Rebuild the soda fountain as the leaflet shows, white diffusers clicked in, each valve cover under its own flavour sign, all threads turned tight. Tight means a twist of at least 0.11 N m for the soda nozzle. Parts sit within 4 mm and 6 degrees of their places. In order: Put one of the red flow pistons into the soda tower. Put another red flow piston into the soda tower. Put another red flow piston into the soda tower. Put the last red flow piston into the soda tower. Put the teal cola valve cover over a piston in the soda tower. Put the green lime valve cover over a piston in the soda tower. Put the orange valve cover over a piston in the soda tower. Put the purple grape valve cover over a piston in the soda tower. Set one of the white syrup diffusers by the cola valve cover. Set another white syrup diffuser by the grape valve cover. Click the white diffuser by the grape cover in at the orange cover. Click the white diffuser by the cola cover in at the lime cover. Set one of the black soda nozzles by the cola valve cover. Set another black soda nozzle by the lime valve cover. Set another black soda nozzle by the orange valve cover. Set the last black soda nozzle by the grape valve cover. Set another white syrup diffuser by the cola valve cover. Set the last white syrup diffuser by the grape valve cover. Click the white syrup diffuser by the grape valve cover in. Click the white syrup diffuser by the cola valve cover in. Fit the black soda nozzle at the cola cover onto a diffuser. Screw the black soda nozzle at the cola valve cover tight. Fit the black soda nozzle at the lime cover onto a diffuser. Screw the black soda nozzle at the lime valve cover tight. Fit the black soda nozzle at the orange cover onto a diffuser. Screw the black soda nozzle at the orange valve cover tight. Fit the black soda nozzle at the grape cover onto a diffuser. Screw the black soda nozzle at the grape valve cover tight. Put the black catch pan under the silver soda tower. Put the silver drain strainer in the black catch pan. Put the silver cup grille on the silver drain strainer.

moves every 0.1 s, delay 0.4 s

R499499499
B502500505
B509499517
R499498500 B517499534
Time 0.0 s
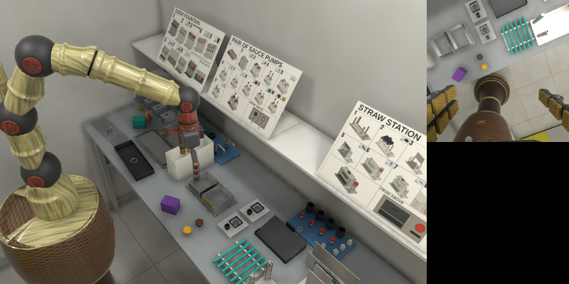C541 R477722477500600500528500404132e380613471

B525499549
B531499561
B535498569
B535498571
B534499567
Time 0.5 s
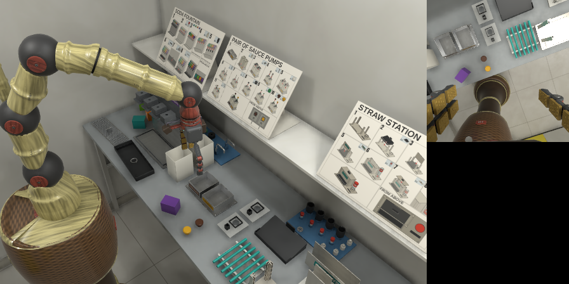C541 R480722486501600500534500406132e384613473

B530499559
B524499547
B515499532
B507499514
hold
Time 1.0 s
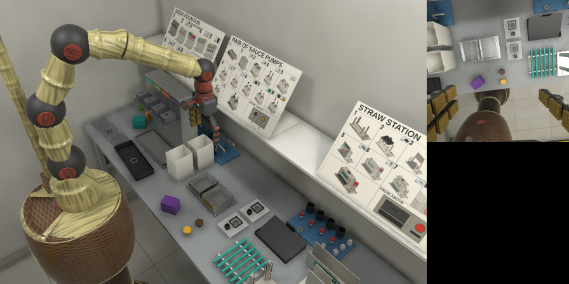C541 R489722524500600500555500417132e397613487

hold
hold
hold
hold
hold
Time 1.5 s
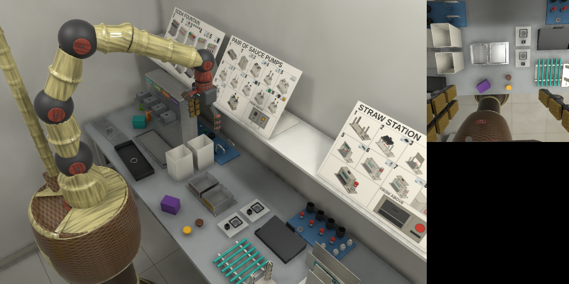C541 R489722536501600500561499421132e401612494

hold
hold
R498498498
R499501499
R500505500e505508503
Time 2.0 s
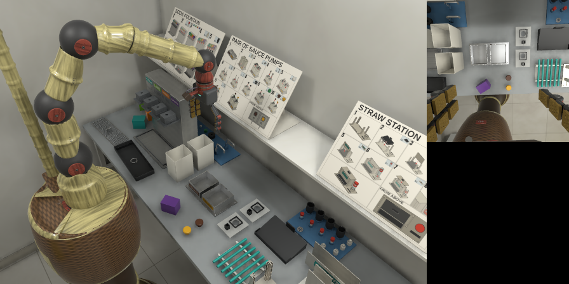C541 R490722536500600500561500421132e402613494

R500510499e504513502
R499514499e503517502
R499516499e503519502
R499520499e504522502
R499524498e505524503
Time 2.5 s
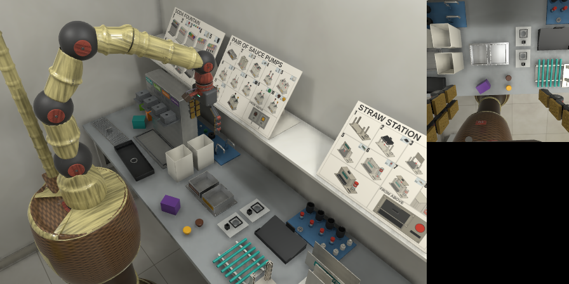C541 R489724536500600500561500421132e402613494

R499525498e505524503
R499523499e505523502
R499519499e503522502
R499518499e503522502
R499519499e504523502
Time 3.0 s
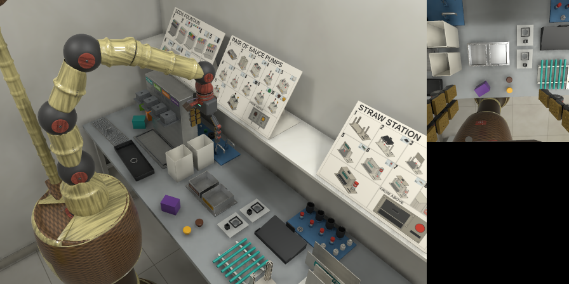C541 R489735536500600500561500421132e402623494

R499521499e504523502
R499520499e504523502
R499519499e503522502
R499518499e503522502
R499520499e504522502
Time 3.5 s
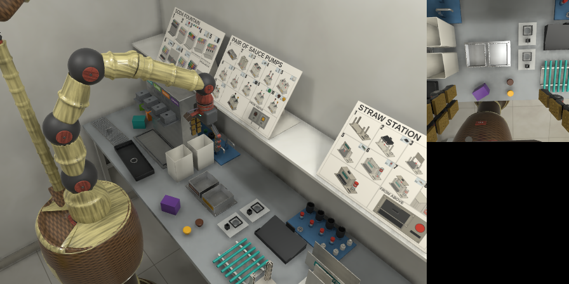C541 R489746536500600500561500421132e402634494

R499520499e504522502
R499520499e504522502
R500519499e504522502
R499519499e504522502
R499518499e503522502
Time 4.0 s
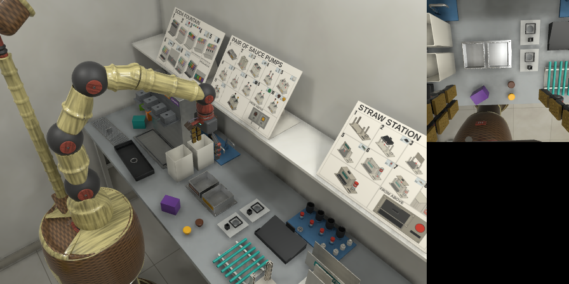C541 R489757536500600500561500421132e402645494

R499518499e503522502
R499518499e503522502
R499520499e504522502
R499519499e504522502
R499520499e504522502
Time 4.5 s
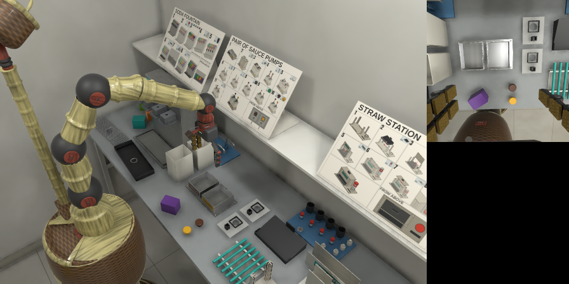C541 R489768536500600500561500421132e402656494

R500519499e503522502
R499520499e503522502
R499518499e503522502
R499518499e503522502
R499519499e503522502
